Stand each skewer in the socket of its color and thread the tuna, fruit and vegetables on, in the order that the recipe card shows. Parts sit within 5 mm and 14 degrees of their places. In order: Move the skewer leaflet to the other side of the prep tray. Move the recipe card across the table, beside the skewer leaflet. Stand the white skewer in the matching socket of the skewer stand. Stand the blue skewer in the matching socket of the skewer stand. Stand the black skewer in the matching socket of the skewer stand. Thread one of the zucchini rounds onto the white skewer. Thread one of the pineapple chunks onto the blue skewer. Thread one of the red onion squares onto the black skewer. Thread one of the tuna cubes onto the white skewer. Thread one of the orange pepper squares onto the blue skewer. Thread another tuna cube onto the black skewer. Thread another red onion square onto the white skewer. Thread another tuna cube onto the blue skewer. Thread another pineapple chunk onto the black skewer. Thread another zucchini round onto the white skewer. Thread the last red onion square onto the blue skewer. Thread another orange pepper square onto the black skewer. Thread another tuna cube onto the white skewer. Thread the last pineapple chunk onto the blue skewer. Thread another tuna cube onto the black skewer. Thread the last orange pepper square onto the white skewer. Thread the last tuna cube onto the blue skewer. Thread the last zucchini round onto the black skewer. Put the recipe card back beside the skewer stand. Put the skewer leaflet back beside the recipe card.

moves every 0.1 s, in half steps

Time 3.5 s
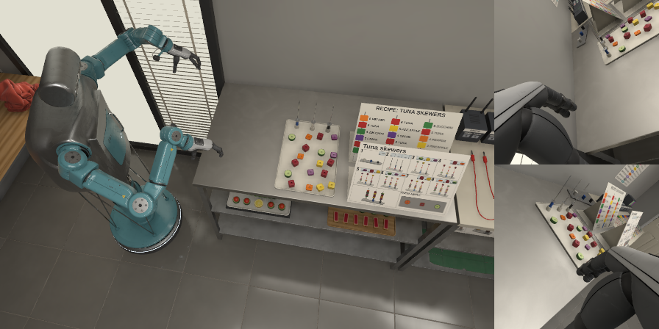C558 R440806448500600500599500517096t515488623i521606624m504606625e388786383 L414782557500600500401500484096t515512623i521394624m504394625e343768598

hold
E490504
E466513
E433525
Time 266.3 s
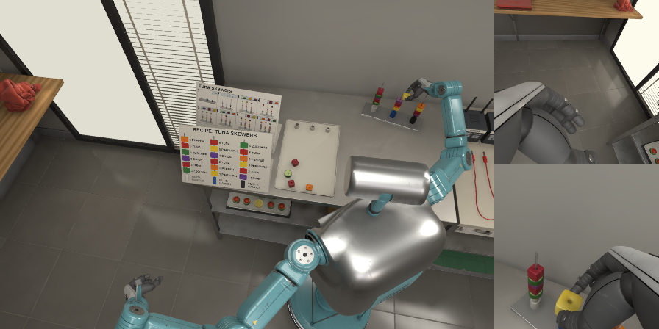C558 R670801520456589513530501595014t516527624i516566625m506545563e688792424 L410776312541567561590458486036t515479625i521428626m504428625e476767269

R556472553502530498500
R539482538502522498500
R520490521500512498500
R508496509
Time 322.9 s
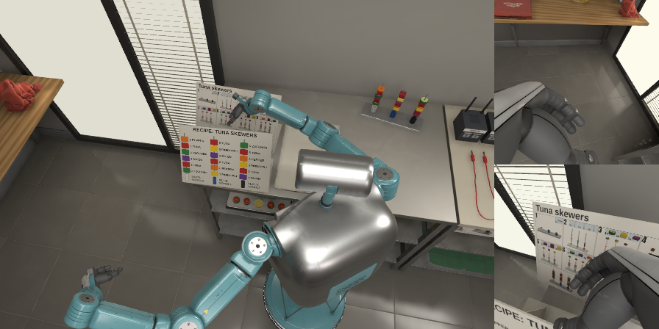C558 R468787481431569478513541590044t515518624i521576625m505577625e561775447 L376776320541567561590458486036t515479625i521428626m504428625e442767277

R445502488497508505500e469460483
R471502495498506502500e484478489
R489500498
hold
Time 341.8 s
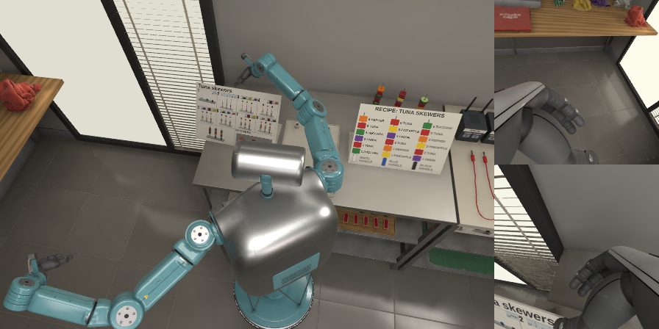C558 R476788538427567488525542587044t515518624i522576625m504577625e551769469 L332776331542567561589458485036t515479625i521428626m504428625e397767287

hold
R500516488
R498534478
R495542474
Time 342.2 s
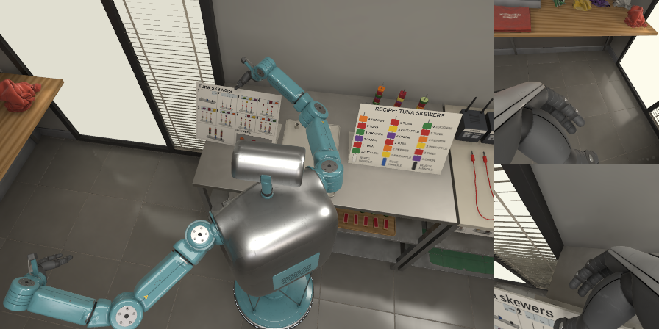C558 R475791536427567488525542587044t515518624i522576625m504577625e553772469 L332776331542567561589458485036t515479625i521428626m504428625e397767287

R494540477
R494534481
R497524486
R499512492
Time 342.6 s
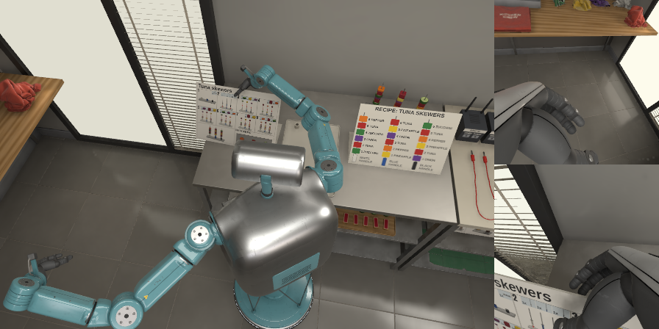C558 R474799531427567488525542587044t515518624i522576625m504577625e556777468 L332776331542567561589458485036t515479625i521428626m504428625e397767287

hold
R500502500
Rt500504500i500497500m500497500
Rt500506500i500495500m500495500
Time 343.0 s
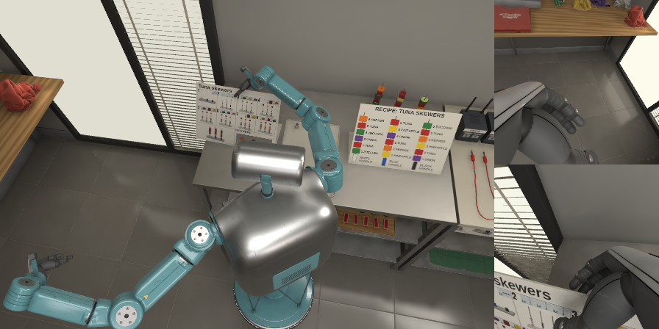C558 R474799531427567488525542587042t515518624i522575625m504576625e556778468 L332776331542567561589458485036t515479625i521428626m504428625e397767287

Ri500495500
Rt500504500i500495500m500495500
Rt500504500i500495500m500495500
Ri500495500m500495500
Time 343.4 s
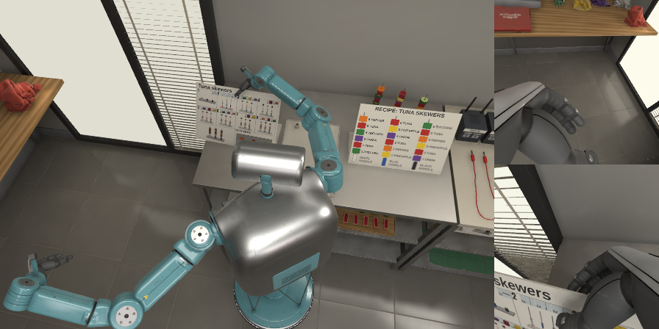C558 R474799531427567488525542587028t515525624i521568625m504569625e556778468 L332776331542567561589458485036t515479625i521428626m504428625e397767287

Rt500504500i500495500m500495500
Rt500504500i500495500m500495500
Rt500504500i500495500m500495500
Rt500504500i500495500m500495500
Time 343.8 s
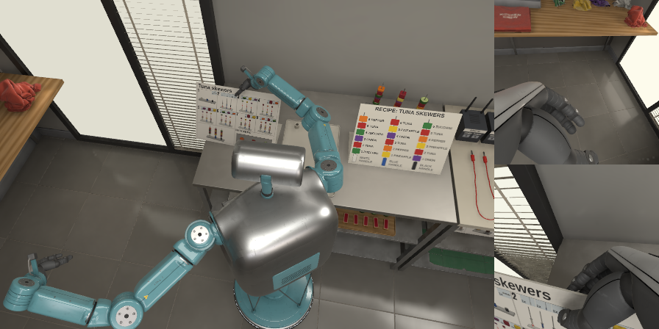C558 R474799531427567488525542587018t515529624i521562626m504563625e556778468 L332776331542567561589458485036t515479625i521428626m504428625e397767287

Rt500504500i500494500m500495500
Rt500504500i500494500m500495500
Rt500504500i500494500m500495500
Rt500504500i500494500m500495500
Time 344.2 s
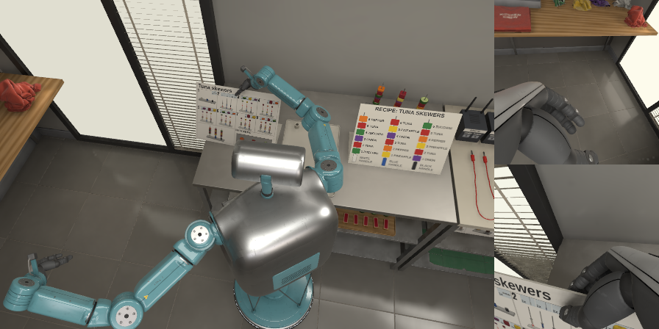C558 R474799531427567488525542587006t515534624i522555626m504556625e556778468 L332776331542567561589458485036t515479625i521428626m504428625e397767287

Rt500505500i500495500m500495500
Rt500505500m500495500
Rt500505500i499498499
Rt500507497i499492497m500498498
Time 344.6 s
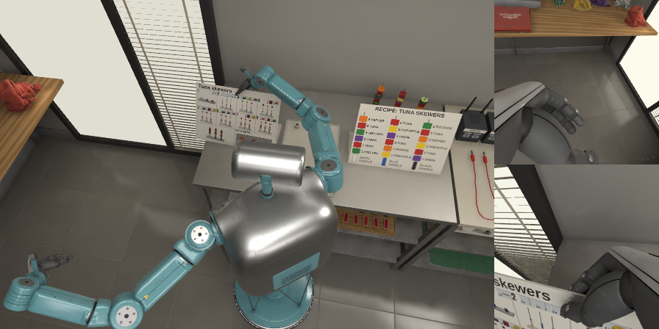C558 R474799531427567488525542587000t516537625i522552626m504552626e556778468 L332776331542567561589458485036t515479625i521428626m504428625e397767287

Rt502521491i498483493m501494496
Rt504534482i497477488m501490494
Rt505538479i498476487
Ri498475486m501491495
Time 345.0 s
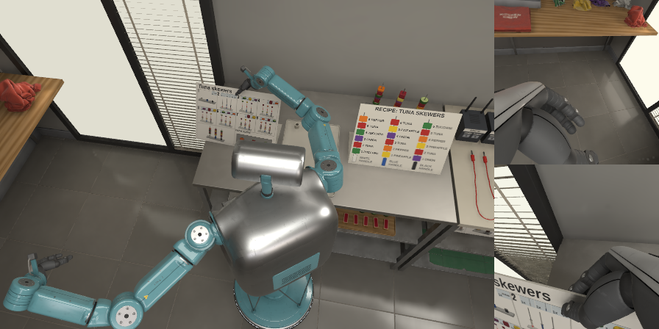C558 R474799531427567488525542587000t515539624i521550626m504550624e556778468 L332776331542567561589458485036t515479625i521428626m504428625e397767287

R500498498t505536480
R499494492
R494490481m499490495
R490484469e511492502
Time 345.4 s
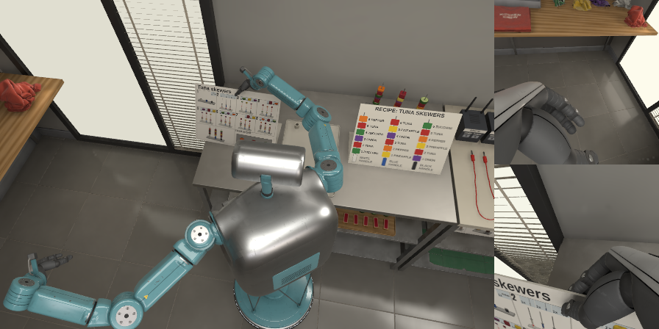C558 R474798529427567488525542587000t516539624i521550626m506550624e557778468 L332776331542567561589458485036t515479625i521428626m504428625e397767287

R489476465
R492466469
R495452474
R498434480
